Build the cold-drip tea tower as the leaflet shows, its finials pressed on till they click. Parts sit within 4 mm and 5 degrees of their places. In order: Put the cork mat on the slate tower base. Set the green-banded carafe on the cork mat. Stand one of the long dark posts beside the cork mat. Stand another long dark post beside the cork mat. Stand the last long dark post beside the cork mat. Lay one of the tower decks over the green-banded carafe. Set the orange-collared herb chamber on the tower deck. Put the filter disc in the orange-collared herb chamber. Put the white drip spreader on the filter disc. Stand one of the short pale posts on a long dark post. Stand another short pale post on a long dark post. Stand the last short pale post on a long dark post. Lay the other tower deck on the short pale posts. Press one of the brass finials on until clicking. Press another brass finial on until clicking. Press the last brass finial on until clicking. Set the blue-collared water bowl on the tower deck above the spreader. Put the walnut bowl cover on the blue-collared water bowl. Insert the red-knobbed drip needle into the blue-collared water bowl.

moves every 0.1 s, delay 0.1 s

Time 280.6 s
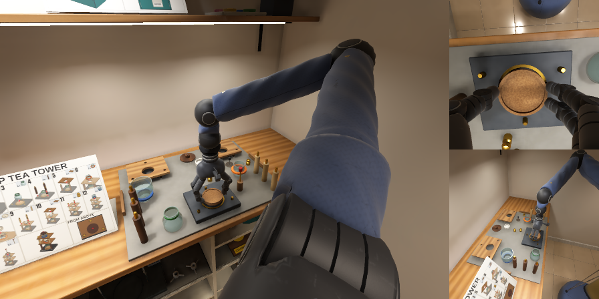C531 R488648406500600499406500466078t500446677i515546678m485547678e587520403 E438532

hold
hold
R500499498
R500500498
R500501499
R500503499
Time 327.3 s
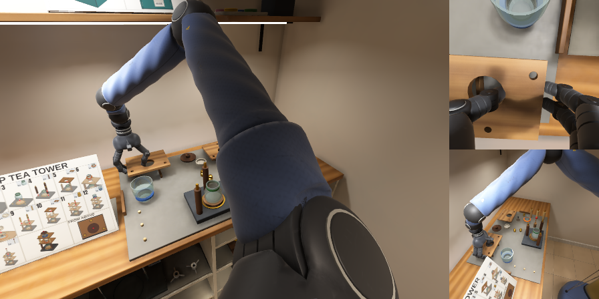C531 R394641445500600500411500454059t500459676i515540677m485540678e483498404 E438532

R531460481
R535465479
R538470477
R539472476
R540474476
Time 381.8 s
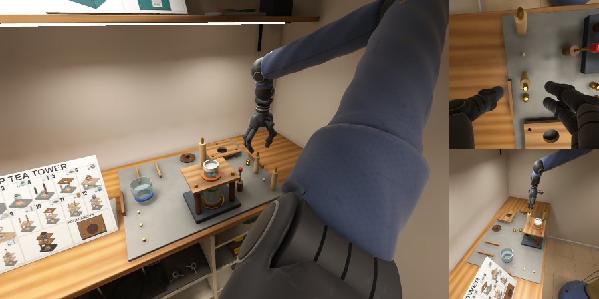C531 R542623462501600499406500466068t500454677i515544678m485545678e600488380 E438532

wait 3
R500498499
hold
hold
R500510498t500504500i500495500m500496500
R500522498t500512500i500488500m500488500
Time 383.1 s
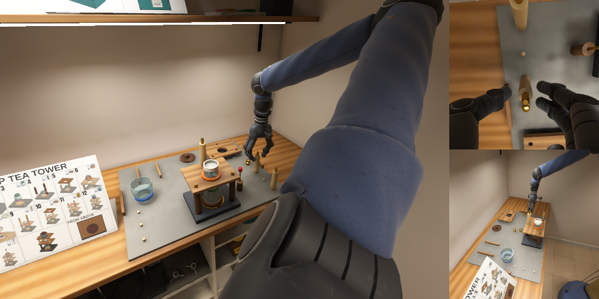C531 R542637461501600499406500466037t500470677i515529679m485530678e600495385 E438532

Rt500505499i500495499m500496499
Rt500503500i500496500m500497500
Rt500504499i500497499m500497499
Rt500509497i500493498m500493498
Rt500513495i500490496m500489496
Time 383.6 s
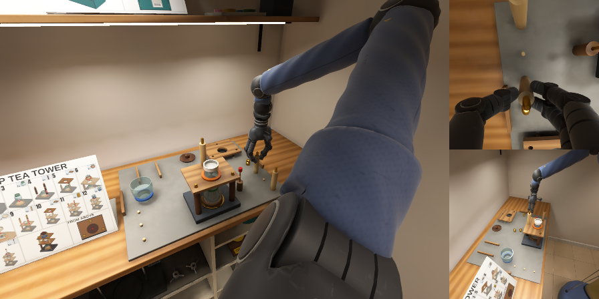C531 R542639461501600500406501466017t500480677i515519679m485520678e600496385 E438532

Rm500490497
Rt500510496i500492497
R501497499t500509497i500494498m500492498
R501490499t500508497
R500481498
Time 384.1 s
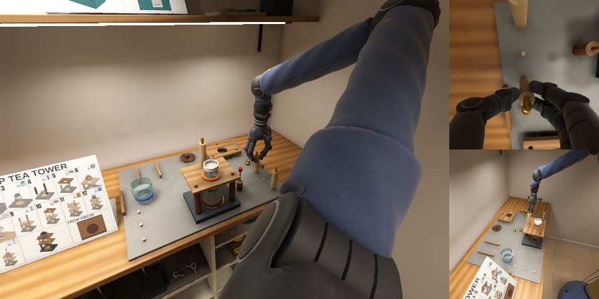C531 R542639461501600500406501466014t500482676i515517678m485519678e600496385 E438532

R499468497i500495498
R497458495t500507497m500493497
R493452491i500495499
R489450486
R484452481t500509496i500494498m500492497
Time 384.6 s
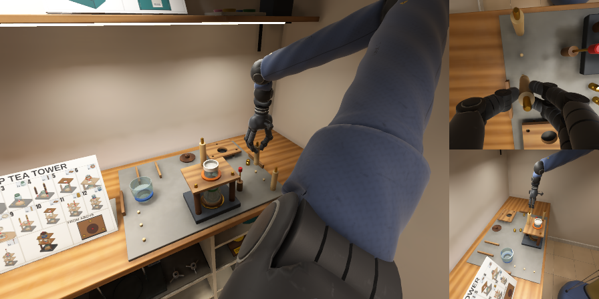C531 R540621460501600500406501466014t500481676i515517678m485519678e601487379 E438532

R480456477t500510496i500493497m500491497e497480487
R477460474e497482488
R474463471t500510496e497485490
R471467468t500511496i500492498m500490497e497488492
R470470466499500501500e497490493
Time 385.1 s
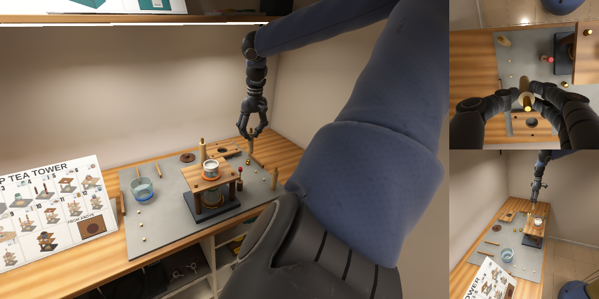C531 R529598447501600501406501466014t500482676i515517678m485519678e600475370 E438532

R469473465
R468475464i500492497
R467478463
R466480463t500509497i500494498m500491497
R465483462m500492497
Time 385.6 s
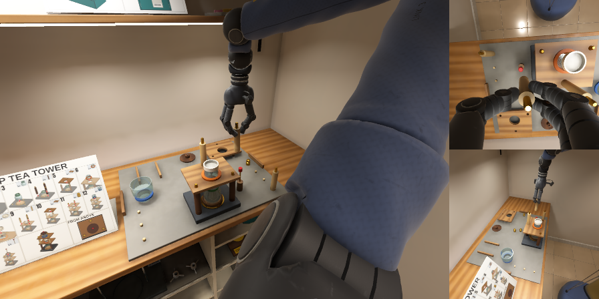C531 R512584429501600501406501466013t500482676i515516678m485519678e599469366 E438532

R465485461e490495504
R464489461t500509497i500495498e488496506
R463492460t500508497m500493498e486498509
R464497460e485501513
R465503461e484502515
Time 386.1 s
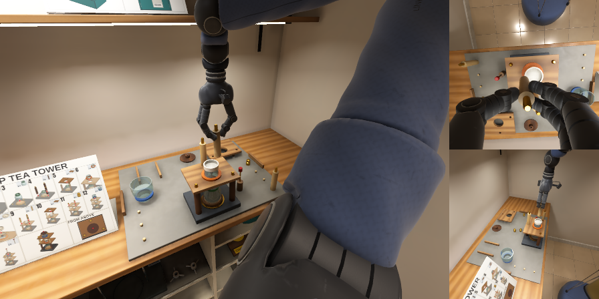C531 R493578408501600501406501466014t500481676i515517678m485519678e592465368 E438532

R469512465i500495498
R474519471
R482524481
R490526488
R495522493
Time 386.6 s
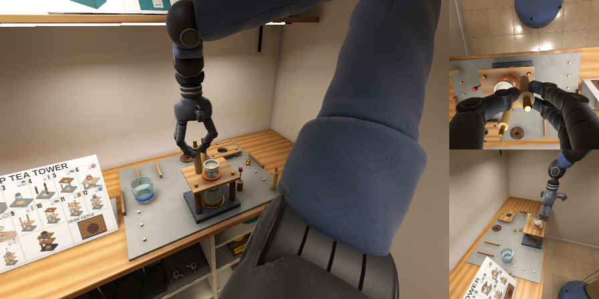C531 R478585392501600500406501466014t500481676i515517678m485519678e582466376 E438532

R499515496
hold
R500500498
hold
R500499499
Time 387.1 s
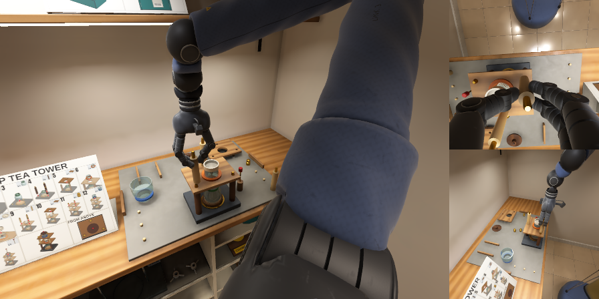C531 R477593391500600500406500466014t500481676i515517678m485519678e580470380 E438532

hold
hold
hold
R500500498500500501500
R500502498
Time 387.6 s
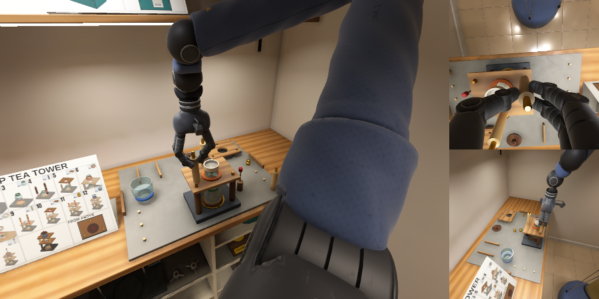C531 R477593391500600500406500466014t500481676i515517678m485519678e580470381 E438532

R500503498500500501500
R500504498499500502500
R500504498
R501504499500500501500
R500504499
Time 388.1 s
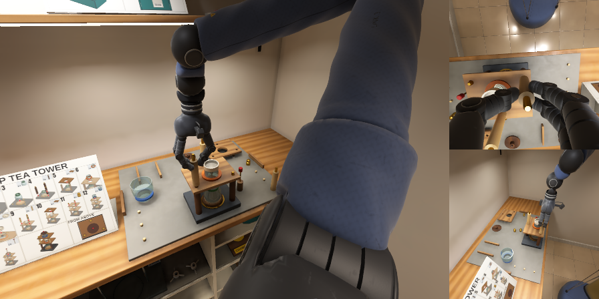C531 R477596391498600498406497466014t500481676i515517678m485519678e582474382 E438532

R500503498
R500502498
R500502498
R501502498
R501501498
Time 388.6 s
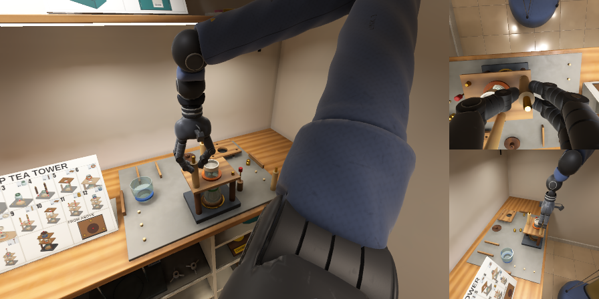C531 R477598391498600499406497466014t500481676i515517678m485519678e582475383 E438532

R500500499
R500500499
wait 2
R500499498t500504499i500498500m500496499
R500498498t500499500i500499500m500499500
Rt500498500i500501500m500502500
R501496499t500497500i500503500m500503500
R501487498t500497500i500505500m500504500
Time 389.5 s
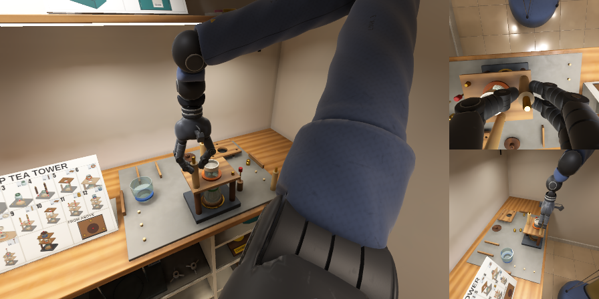C531 R477598391498600499406497466017t500479676i515517678m485520678e582475384 E438532

R500477498t500492500i500510500m500508500e505489489
R500468498t500485500i500516500m500515500
R502464499t500478500i500522500m500521500
R508468502i500518500
R516476506
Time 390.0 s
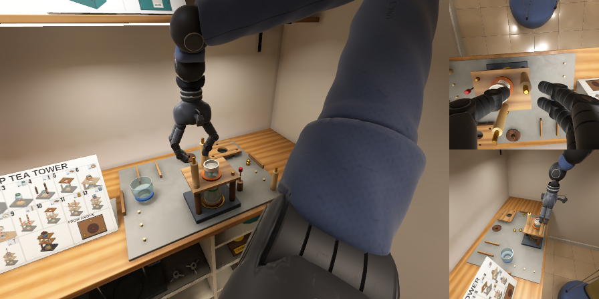C531 R477584391497600499406497466054t500461677i515537678m485538679e585469377 E438532

R528486512t500496500
R537494517500500499500i500502500
R544502520e528505482
R546508521
R547512521
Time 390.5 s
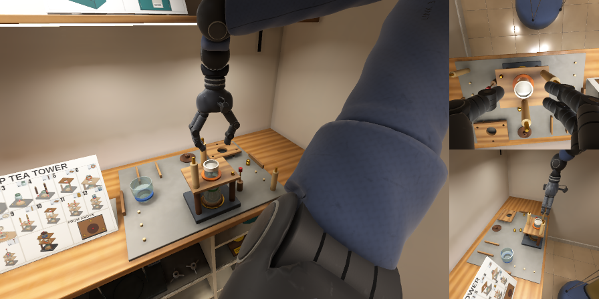C531 R495581400497600498406497466068t500454677i515544678m485544678e598470367 E438532

R547514521501500498500
R547516520
R546517520
R545519520502500498500
R545520520
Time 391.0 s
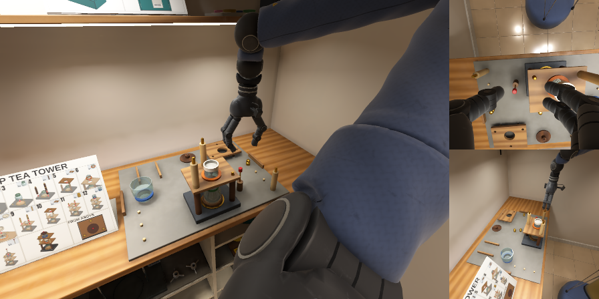C531 R520590412498600498406497466068t500454677i515544678m485544678e612474358 E438532

R544522520
R544523520
R542525519
R541527519501501498500
R538530518
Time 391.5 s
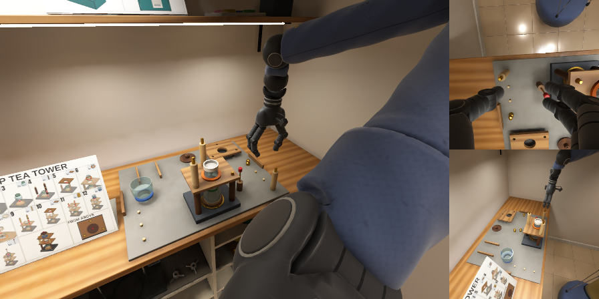C531 R544603424499600499406498466068t500454677i515544678m485544678e619478353 E438532

R533531515
R524530510
R516528507
R507522503
R502514501
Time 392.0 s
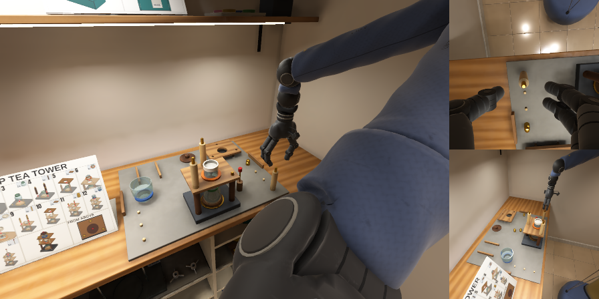C531 R558620430500600499406499466068t500454677i515544678m485544678e621483355 E438532

R500506499
hold
hold
R499499499
hold
hold
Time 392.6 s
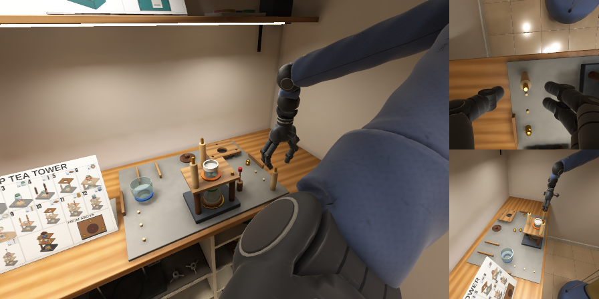C531 R558623431500600499406500466068t500454677i515544678m485544678e621485357 E438532

hold
R499499499
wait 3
R499511500t500508500i500491500m500491500
R499523500t500512500i500488500m500488500
R500528499t500512500i500488500m500488500
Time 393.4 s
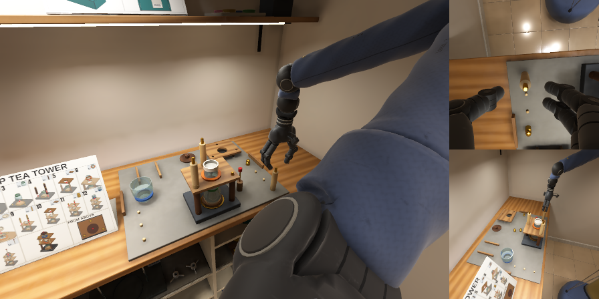C531 R558625431500600500406500466065t500455677i515543678m485543678e621486358 E438532

R500525499t500512500i500488500m500487500
R500520498t500512500i500487500m500487500
R500515499t500512500i500487500m500487500
R499507499t500502499i500499499m500498499
R499501499t500506498i500495498m500495498
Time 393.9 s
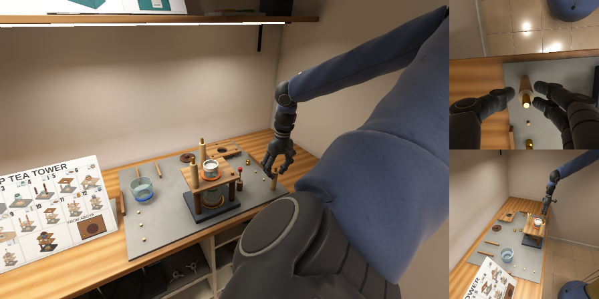C531 R558638431500600499406500466026t500475677i515524678m485523679e620492363 E438532

Rt500504500i500496500m500496500
Rt500503501i500496501
Rt500503501i500497501m500497501
Rt500503499i500498499m500498499
R500498499t500510496i500494497m500494497
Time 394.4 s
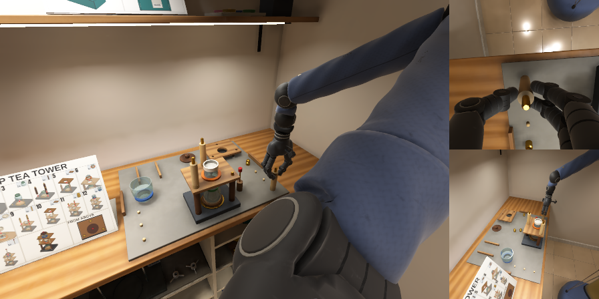C531 R558639431500600499406500466018t500479677i515520678m485519679e620492364 E438532

R500491499t500514494i500490496m500490496
R499480499t500512495i500491497m500491496
R495467497t500513494i500490496m500489495
R490458494t500513494m500488495
R481454490t500515494i500488496m500487496
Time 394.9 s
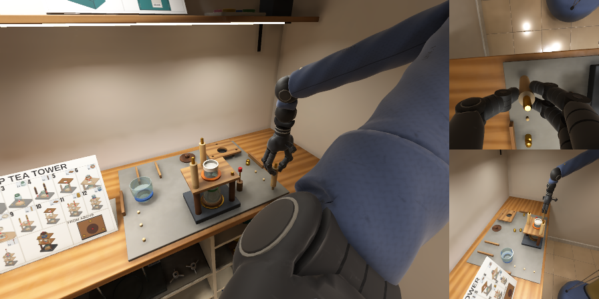C531 R557631430500600500406500466014t500482676i515518677m485518677e621488360 E438532

R473455487i500489496
R467459485
R463462483
R461464482
R459466481
